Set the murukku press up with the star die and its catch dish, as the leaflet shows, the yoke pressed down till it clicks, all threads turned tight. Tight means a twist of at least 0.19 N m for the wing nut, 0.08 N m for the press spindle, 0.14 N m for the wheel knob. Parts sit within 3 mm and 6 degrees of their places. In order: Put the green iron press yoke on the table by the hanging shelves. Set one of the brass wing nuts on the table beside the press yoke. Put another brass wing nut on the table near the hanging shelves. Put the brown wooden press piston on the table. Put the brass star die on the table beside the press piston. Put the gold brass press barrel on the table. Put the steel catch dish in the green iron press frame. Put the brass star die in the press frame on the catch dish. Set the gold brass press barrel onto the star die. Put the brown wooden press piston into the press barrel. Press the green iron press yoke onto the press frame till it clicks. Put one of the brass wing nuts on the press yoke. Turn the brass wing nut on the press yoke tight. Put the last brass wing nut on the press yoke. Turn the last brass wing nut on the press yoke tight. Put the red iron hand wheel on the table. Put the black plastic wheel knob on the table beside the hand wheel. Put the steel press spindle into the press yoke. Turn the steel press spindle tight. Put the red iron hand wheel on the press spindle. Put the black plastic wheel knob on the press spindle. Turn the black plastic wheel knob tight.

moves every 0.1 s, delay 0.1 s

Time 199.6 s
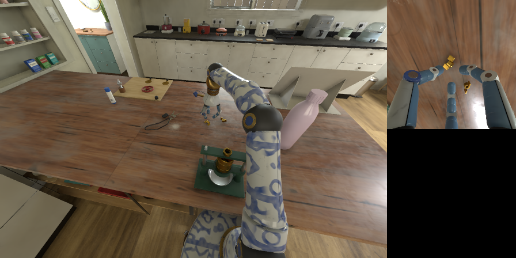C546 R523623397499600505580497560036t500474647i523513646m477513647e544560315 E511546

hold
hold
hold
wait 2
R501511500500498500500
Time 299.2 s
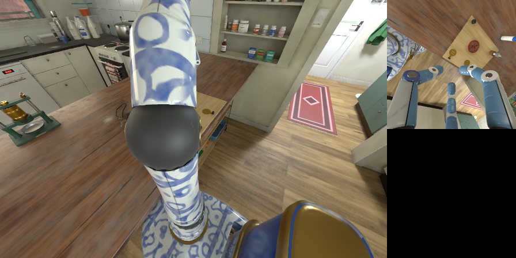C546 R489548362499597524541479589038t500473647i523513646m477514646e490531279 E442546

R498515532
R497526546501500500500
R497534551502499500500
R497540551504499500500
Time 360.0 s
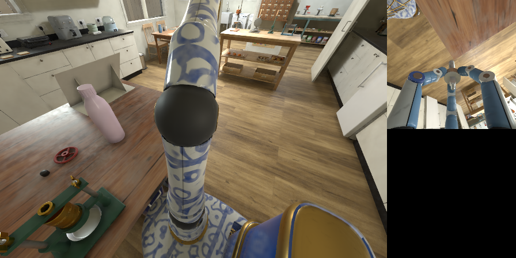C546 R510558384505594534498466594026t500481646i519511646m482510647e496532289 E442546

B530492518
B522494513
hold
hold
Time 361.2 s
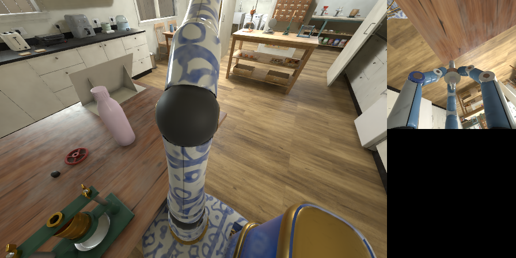C546 R512558383506594534499466594026t500481646i519511646m482510647e497532289 E443546

E608500
Rt499520489i475486484 E634500
E651500
E658500
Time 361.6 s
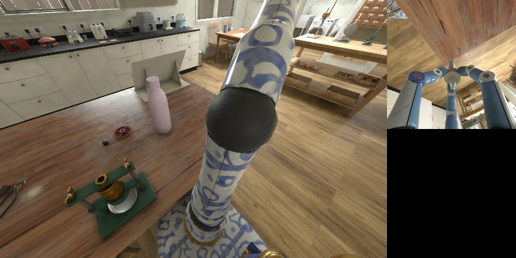C546 R569558367518594529535466588026t500481646i519511646m482510647e520532285 E465546

E654500
E640500
E617500
E585500
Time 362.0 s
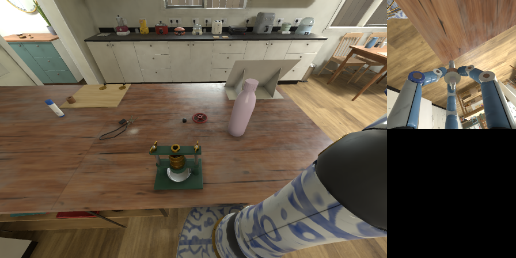C546 R638558296532594512581466549026t500481646i519511646m482510647e549532261 E503546

E550500
hold
hold
hold
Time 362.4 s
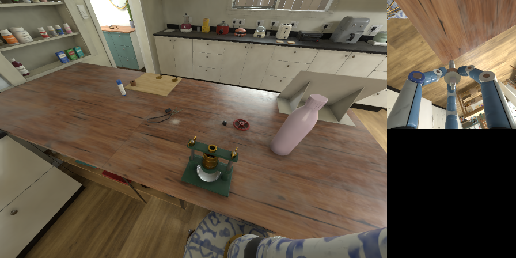C546 R652558252534594502591466523026t500481646i519511646m482510647e556532245 E520546

hold
hold
hold
R487500509498494500500
R474500519495487501500
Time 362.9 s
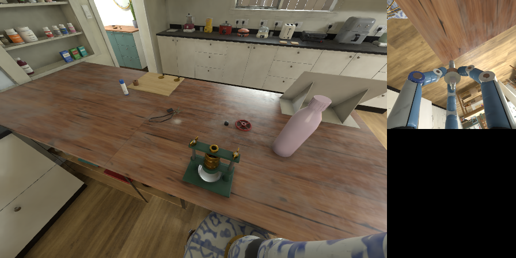C546 R651559252534594502591466523026t500481646i519511646m482510647e556532245 E520546

R462498531493478502500
R457498539491471503500
R453497543491465504500
R451496544491460504500
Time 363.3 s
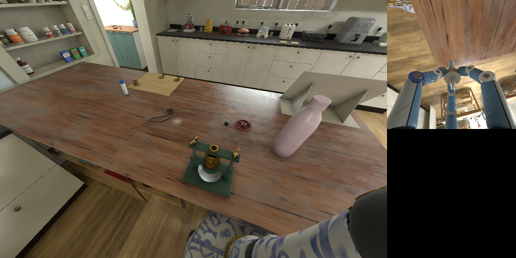C546 R636558265531595503578473556026t500481646i519511646m482510647e544531250 E520546

R451496543493457503500
R452496541494455502500e476503505
R452496538495454501500
R453497535496454500500
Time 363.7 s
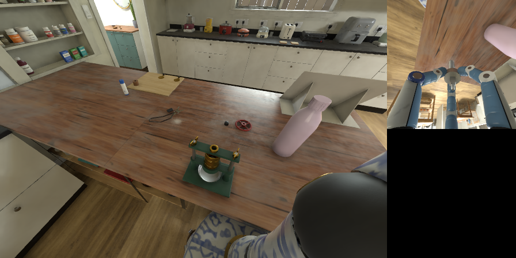C546 R615557283524597510531483594026t500481646i519511646m482510647e533532252 E520546

R452496533496454499500
R453496530496454498500
R453497528496454496500e482504492
R452497526496454496500e483504491
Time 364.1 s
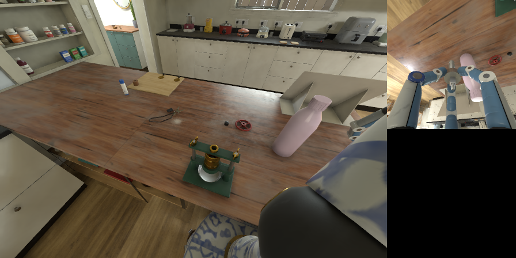C546 R596556297517597517466490593026t500481646i519511646m482510647e524534250 E520546

R450498525497455496500e487503488
R450498523497454496500e491503485
R449498520497454496500e494502485
R447498519496454496500e497501486
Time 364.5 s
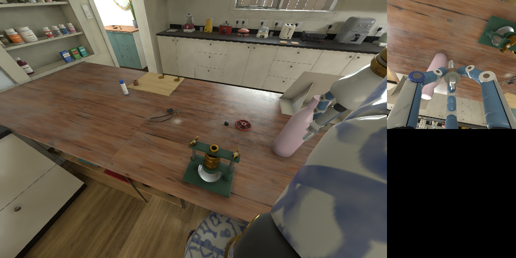C546 R575555307511597521415498553026t500481646i519511646m482510647e518535245 E520546

R446500517495455496500e502500488
R444501516493455496500e505499492
R442503513491455497500e505499500
R440504511489456497500e511496502
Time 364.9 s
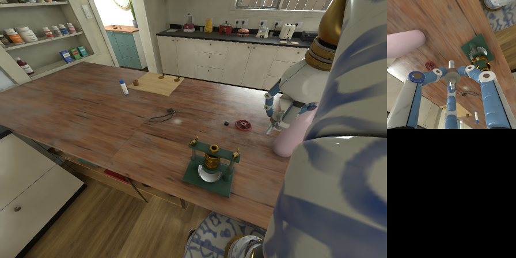C546 R552556314505598517401506490026t500481646i519511646m482510647e518536241 E520546

R437508508489457498500e517495503
R437511504489459500500e519494506
R442517500490464501500e514496506
R451521498493471502500
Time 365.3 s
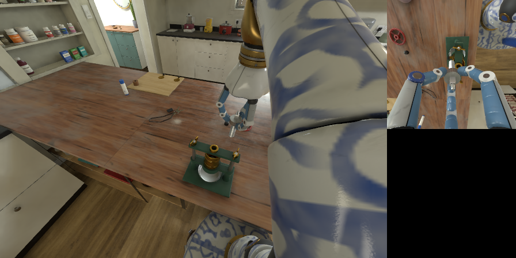C546 R526560317502600502425503434026t500481646i519511645m482510647e523534242 E520546

R467524497496479502500
R482523498499486502500
R493514499500492502500
R498504500
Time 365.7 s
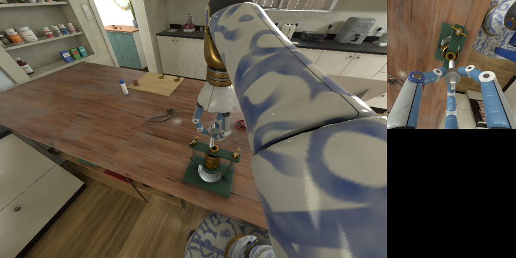C546 R514570316501600497446498416026t500481646i519511645m482510647e525534242 E520546

hold
hold
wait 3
R505502500
R510504500501500501500
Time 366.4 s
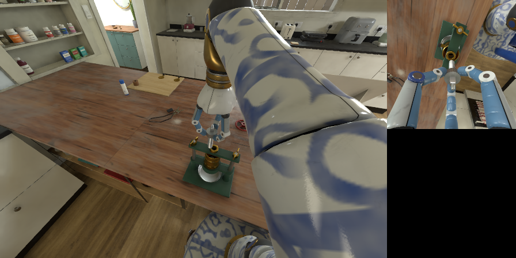C546 R513570316500600497447497415026t500481646i519511645m482510647e525534241 E520546

R511504500
R509504500
R505505501
R501504500
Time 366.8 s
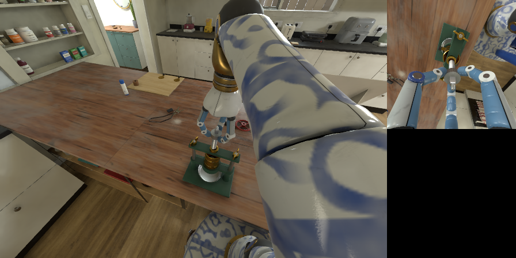C546 R517573316499600498447498415026t500481646i519511645m482510646e524534239 E520546

R501502500500500500500t499520490i476485485m527485482
R501502500
hold
hold
R501503500500512500500e491503499
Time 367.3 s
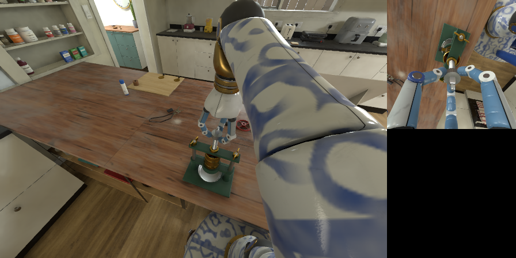C546 R517573316498600498447498415025t500481646i519511645m482510646e524534239 E520546

R501503500500526500500
R501503499499542500500e492503498
R502503499499552500500e499501497
R502503499499557500500e501500496
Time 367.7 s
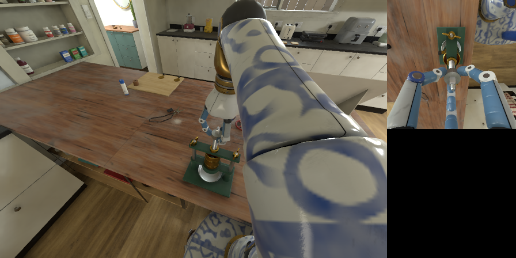C546 R518573316498600499416498445025t500481646i519511645m482510646e521535239 E520546

R502503498499558500500e501500495
R501503498499558500500e501500495
R501503498499558500500e501500495
R501503498499558500500e499501495
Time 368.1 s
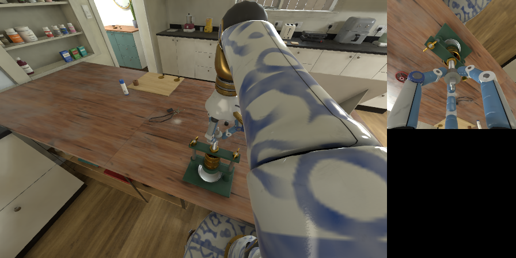C546 R518574316498600501403498525025t500481646i519511645m482510646e522535237 E520546

R500503498499559500500e498501496
R500503498499559500500e500501496
R500503498500558500500e502500497
R499503498500558500500e500501497
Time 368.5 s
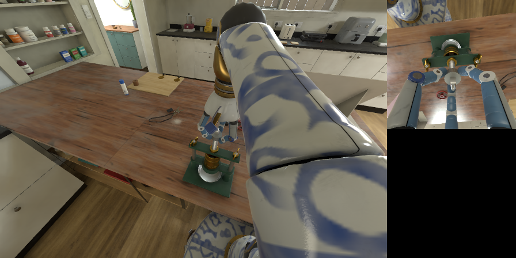C546 R518574315500600502463498593025t500482646i520511645m482511646e522535236 E520546

R499503498499558500500e500500499
R499503498499558500500e499500500
R499503499499558500500e500500500
R498503499500558500500e500500501
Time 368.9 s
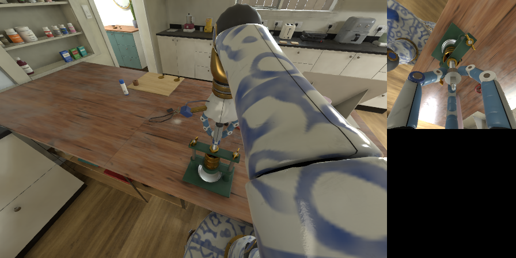C546 R517575315502600501534498594025t500482646i520511645m483512646e522535236 E520546

R498503500500558500500e501500501
R498503500500559500500t499519490i473486485e500500502
R499503500499558500500e498500502
R499503501499558500500e498500503
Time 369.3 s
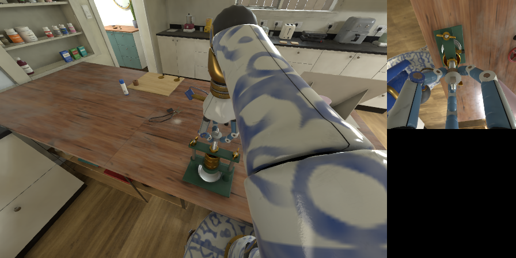C546 R517575315502600500593498538025t500482646i520511645m483511646e522535237 E520546

R499503501499558500500e499500503
R500503501500558500500e500500502
R500503501500558500500e499501501
R501503501500559500500e498501502
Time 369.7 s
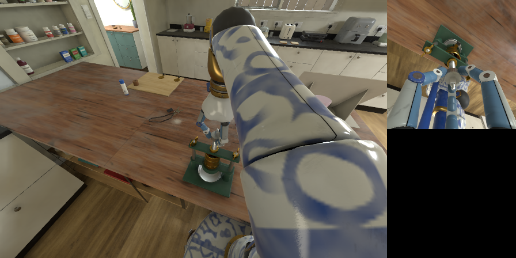C546 R517575316502600498590498457025t500481646i520511645m483511646e522535238 E520546

R501503501499558500500t499520490i473487485m525483483e497501502
R501503501499558500500e499500501
R501503501499551500500e498500500
R501503500500529500500
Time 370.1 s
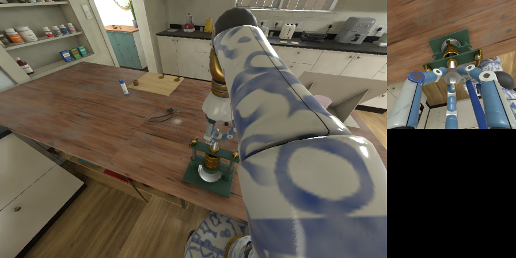C546 R517576316500600498530498405025t500481646i520511645m483511646e521535239 E520546

R501503500500511500500
hold
hold
hold
Rt499515493i480490490m520487489
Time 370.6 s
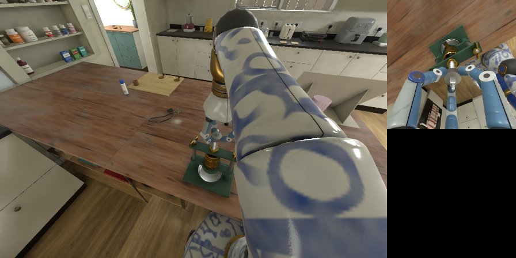C546 R517576316500600498513498401026t500480646i520511645m482511646e520535239 E520546

Rt500505498i493496497m507495497
Rt500499500i500500501m499500500
Rt500499500i501501500m499501500
Rt500499500i501501500m499501500
Rt500498500i502501500m499501500
Rt500497500i503501500m499501500
Ri502501500
